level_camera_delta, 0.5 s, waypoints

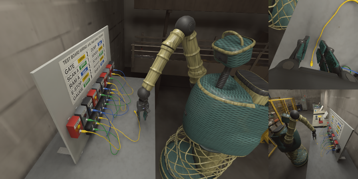R 77 763 701, 0 100 -1, -98 0 -19, 33. Base. Camera 831, 1 58 81, 100 -2 0

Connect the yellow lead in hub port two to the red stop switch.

R467497590497454499500 B500500500
